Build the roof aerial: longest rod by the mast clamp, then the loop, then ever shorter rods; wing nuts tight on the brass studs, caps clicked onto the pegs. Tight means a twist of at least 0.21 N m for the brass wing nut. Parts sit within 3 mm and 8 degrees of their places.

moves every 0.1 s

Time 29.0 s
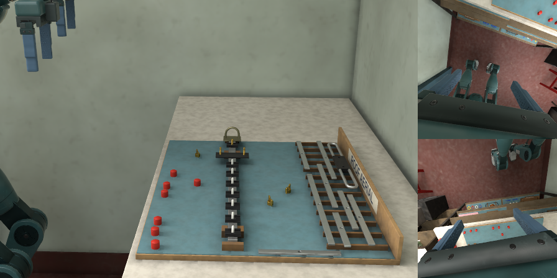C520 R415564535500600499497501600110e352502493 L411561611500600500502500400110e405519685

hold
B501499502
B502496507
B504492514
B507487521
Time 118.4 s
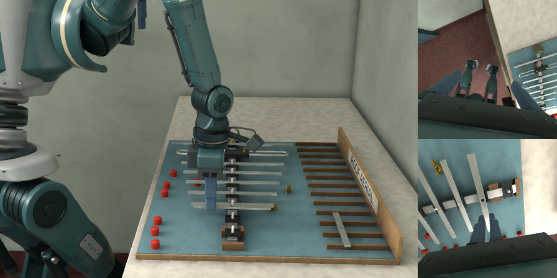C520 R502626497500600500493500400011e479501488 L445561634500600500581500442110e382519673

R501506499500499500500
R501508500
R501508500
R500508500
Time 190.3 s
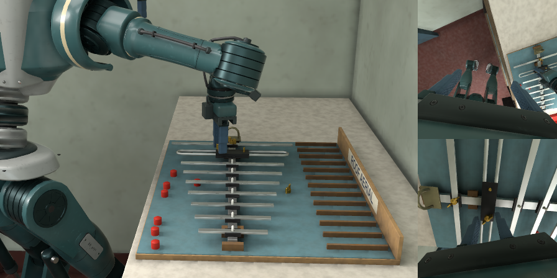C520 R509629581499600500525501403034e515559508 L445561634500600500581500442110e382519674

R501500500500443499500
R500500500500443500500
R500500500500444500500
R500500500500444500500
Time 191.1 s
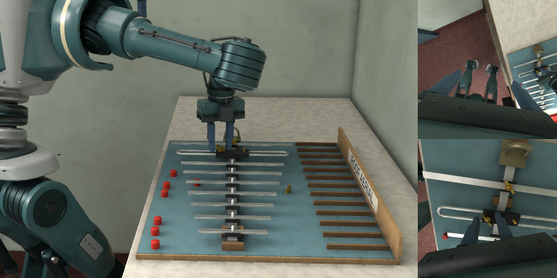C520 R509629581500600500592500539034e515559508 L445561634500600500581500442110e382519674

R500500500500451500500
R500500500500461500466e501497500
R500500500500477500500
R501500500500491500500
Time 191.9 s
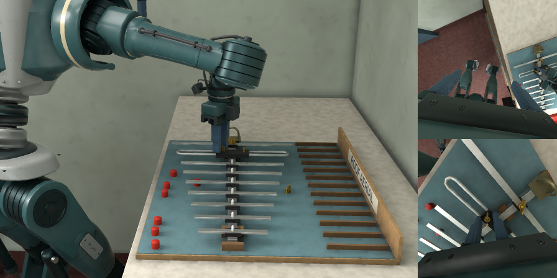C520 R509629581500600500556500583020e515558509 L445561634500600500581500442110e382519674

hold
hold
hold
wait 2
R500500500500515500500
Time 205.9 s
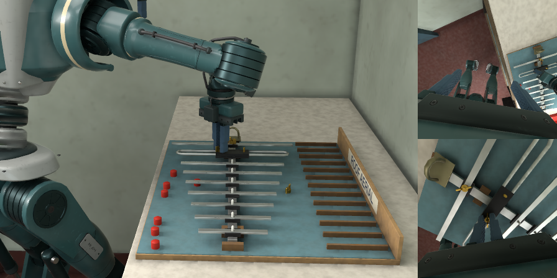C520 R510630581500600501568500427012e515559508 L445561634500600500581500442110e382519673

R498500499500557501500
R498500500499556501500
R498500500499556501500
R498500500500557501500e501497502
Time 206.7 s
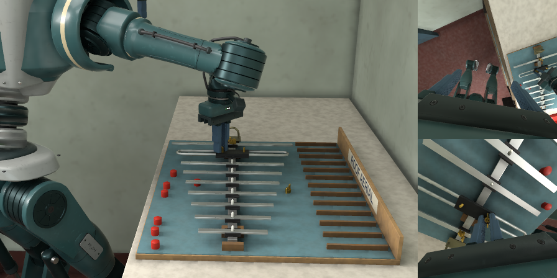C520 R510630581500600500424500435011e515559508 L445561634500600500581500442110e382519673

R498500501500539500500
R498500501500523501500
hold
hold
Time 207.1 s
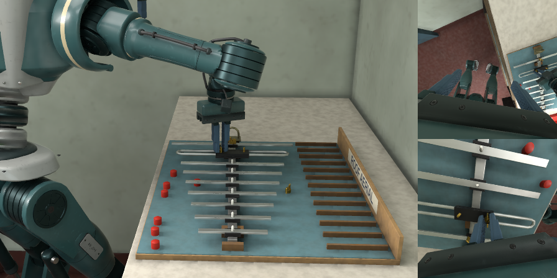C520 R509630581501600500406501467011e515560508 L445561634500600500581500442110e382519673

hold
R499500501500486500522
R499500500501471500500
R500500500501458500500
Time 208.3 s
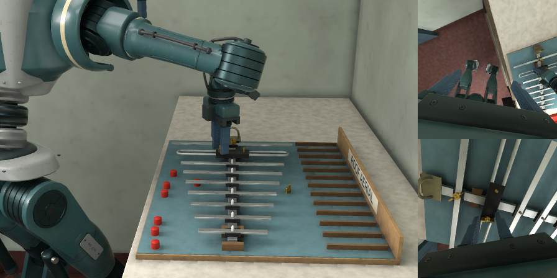C520 R509630581500600500551500414033e515559508 L445561634500600500581500442110e382519673

R500500500501448500500
R500500500501454500500
R500500500500463500466
R500500500500478500500
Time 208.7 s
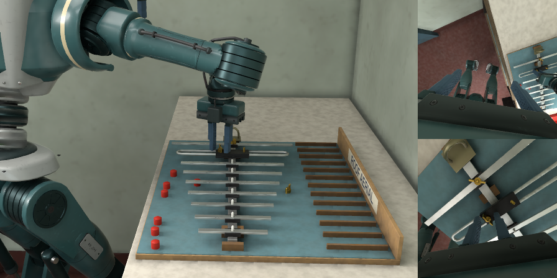C520 R509630581499600500591501458025e515559508 L445561634500600500581500442110e382519673

hold
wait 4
R500500500500500500500
hold
hold
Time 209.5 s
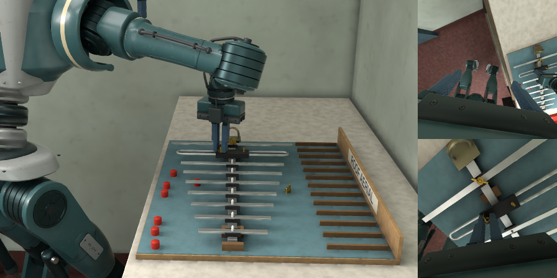C520 R509630581500600500592500461011e515559508 L445561634500600500581500442110e382519673

R500500500500512500500
R499500500500525500500
R499500500500531500500
R499500500500531500500
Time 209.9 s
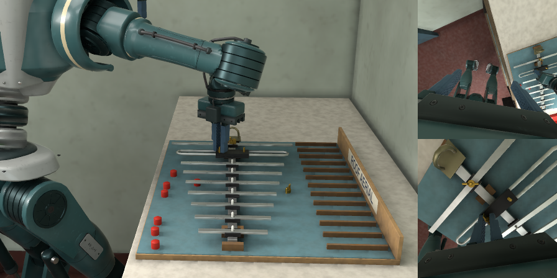C520 R509630581500600500578500437011e515559508 L445561634500600500581500442110e382519673

R499500500500531500500
R499500500500529500500
R499500500500523501500
R499500500500516501500
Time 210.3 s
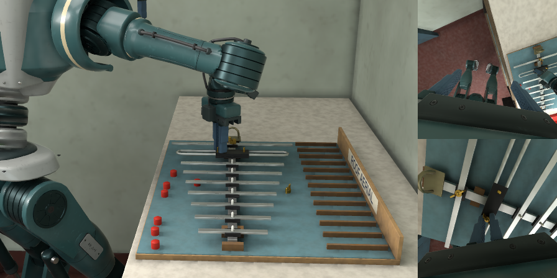C520 R509630581500600500549500413011e515560508 L445561634500600500581500442110e382519673

R499500500500512501500
R499500500500511500500
R499500500500512500500
R500500500500497500500
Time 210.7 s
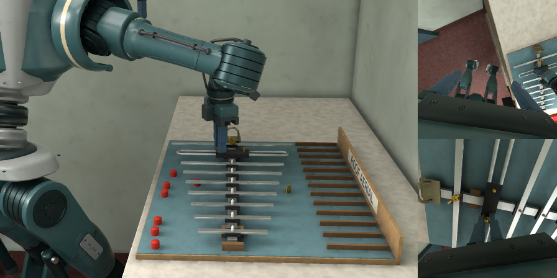C520 R509630581501600500535500406011e515560508 L445561634500600500581500442110e382519673

hold
hold
hold
hold
R500500500500500500512
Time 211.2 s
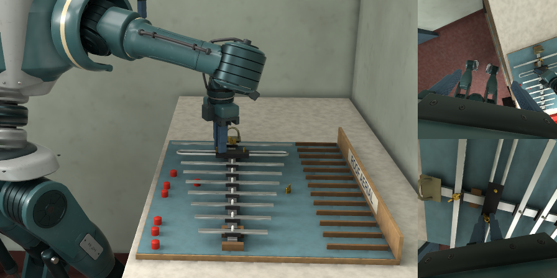C520 R509630581500600500541500409011e515560508 L445561634500600500581500442110e382519673

hold
hold
hold
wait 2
R500497500
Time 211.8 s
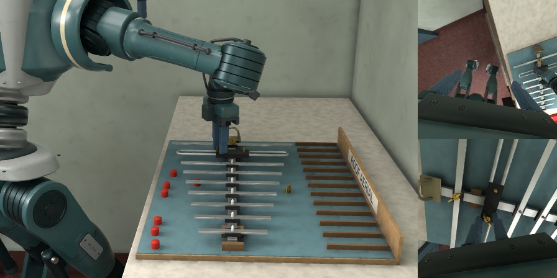C520 R509630581500600500540500409023e515560508 L445561634500600500581500442110e382519673

R500494500500499501500
R502489498500496501500
R505487495500492500500
R509488490500485499500
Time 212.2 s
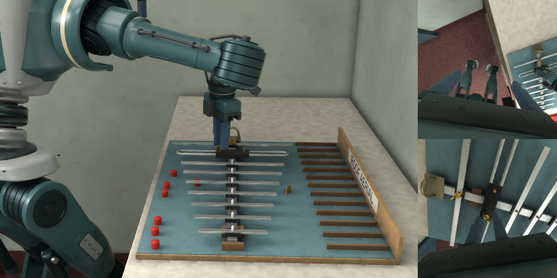C520 R510626580500600500546500411023e515557507 L445561634500600500581500442110e382519673

R513491485500477500512
R517495480500470500500
R520498477500465500500
R520500475500463500500
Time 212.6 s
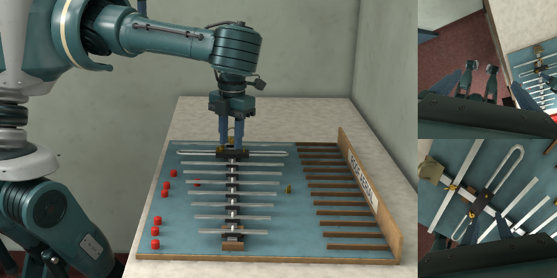C520 R515623574500600500572500431035e512549500 L445561634500600500581500442110e382519673

R520501475500463500500
R521501475500463500500
R521500476500462500500
R521500476500462500500
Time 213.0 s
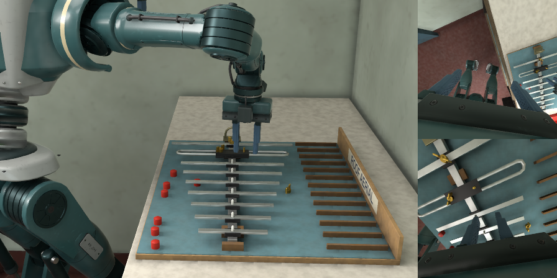C520 R525624562500600500599500484035e508541495 L445561634500600500581500442110e382519673

R521500476500462500500
R520500476500462500500
R520500476500462500500
R521501475500462500500
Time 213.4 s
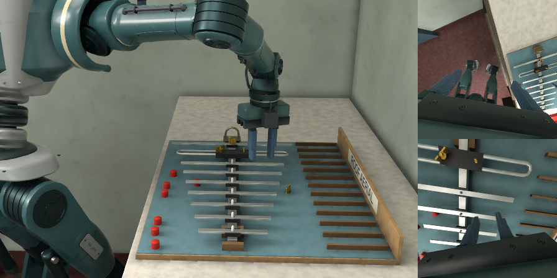C520 R533623552500600500593501537035e505535492 L445561634500600500581500442110e382519673

R521503474500463500500e494494494
R522506474500464500500
R521509475501466500500
R518511479500472500500
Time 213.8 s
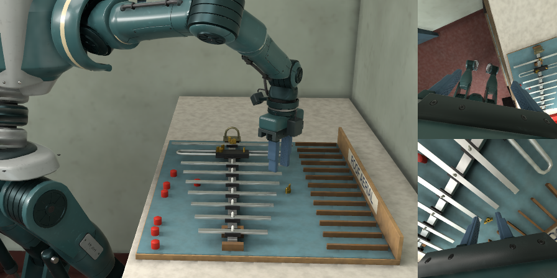C520 R542626542500600500563500578035e503533491 L445561634500600500581500442110e382519674

R513511484500479499500
R508509491500487500500
R504505495500494500500
R501503499
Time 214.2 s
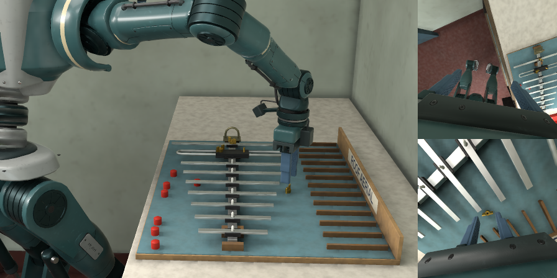C520 R546629537500600500545500589035e504534491 L445561634500600500581500442110e382519674

hold
hold
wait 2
R500501500
R500504500
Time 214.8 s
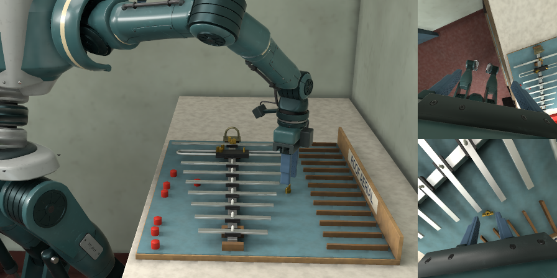C520 R546630537500600500545500589035e504534491 L445561634500600500581500442110e382519674

R500508501
R500511501
R500511501
R500511500
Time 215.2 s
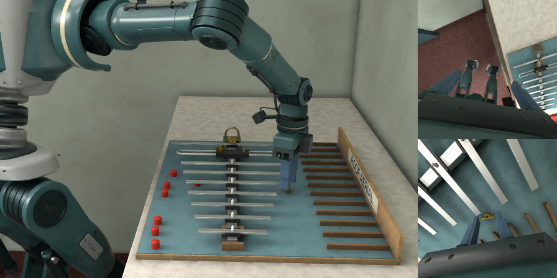C520 R546633537500600500545500589035e505536492 L445561634500600500581500442110e382519674

R500508500
R500505500
hold
hold
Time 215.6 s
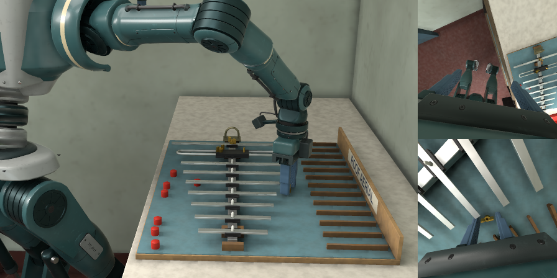C520 R546636537500600500545500589035e506537493 L445561634500600500581500442110e382519674

R500500500500499500465
hold
R500500500500500500500
hold
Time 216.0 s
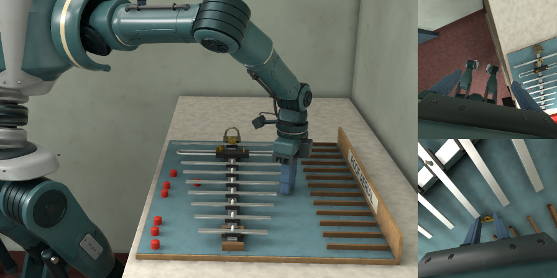C520 R546636537500600500544500590027e506537493 L445561634500600500581500442110e382519674

hold
hold
R500497500
R500493500
R500487501500499500500
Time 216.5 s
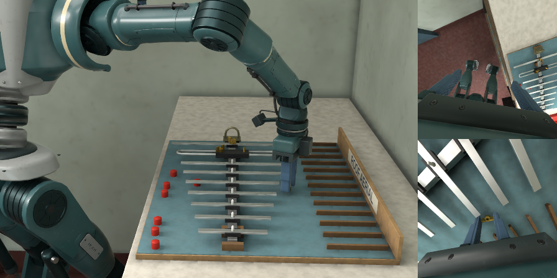C520 R546635537500600500544500590027e506536492 L445561634500600500581500442110e382519674

R499482502500497500500
R497478507500492500500
R493477513500485500500
R490479520500477500500
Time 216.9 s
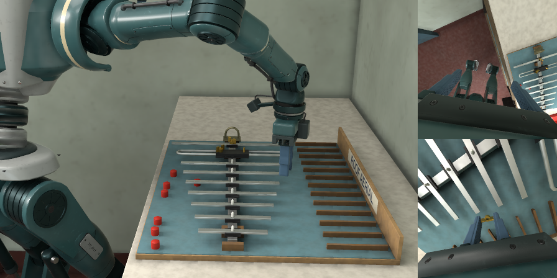C520 R544625541500600500530500595027e504533491 L445561634500600500581500442110e382519674

R487483526500470500500
R485488530500465500500
R484491532500463500500
R484495532500463500500
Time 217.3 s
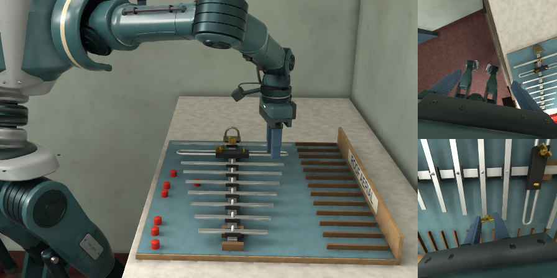C520 R538620553501600500480501598027e505536492 L445561634500600500581500442110e382519674

R483498532500463501500
R483499532501463501500
R483500533501463500500
R483501533501463500500
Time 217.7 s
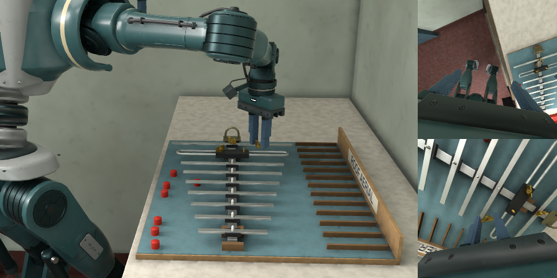C520 R532620565500600500438500578027e510544497 L445561634500600500581500442110e382519674

R483502533500464500500
R485503530500469500500
R487504526500475500500
R491503518500483500500
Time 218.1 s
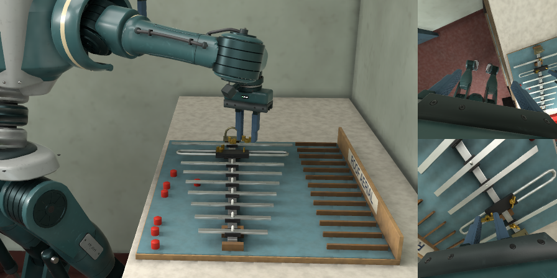C520 R525621579500600500408500540027e514555505 L445561634500600500581500442110e382519674

R495503510500490500500
hold
R499501501
hold
hold
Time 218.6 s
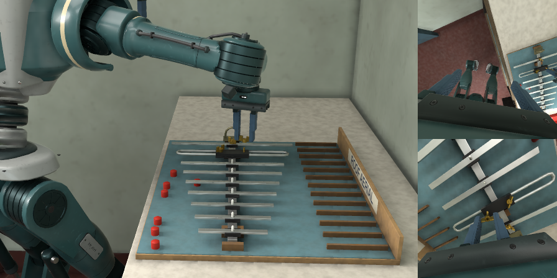C520 R524622580500600500406500535027e515557507 L445561634500600500581500442110e382519674

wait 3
R500501500500498500500
R500503499500495500500
R500505499500493500500
R500505499500493499500
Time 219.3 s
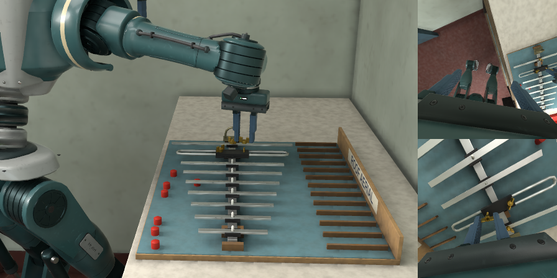C520 R524623580500600500404500529027e515557507 L445561634500600500581500442110e382519674

R500505500500495500500
R500506500
R500506500
R500506500
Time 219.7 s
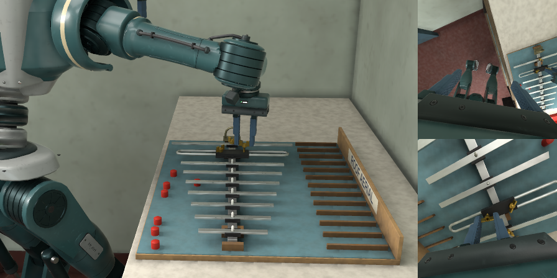C520 R524625580500600500403500525027e515558507 L445561634500600500581500442110e382519674

R499505500
R499505500
R500505500
R500506500
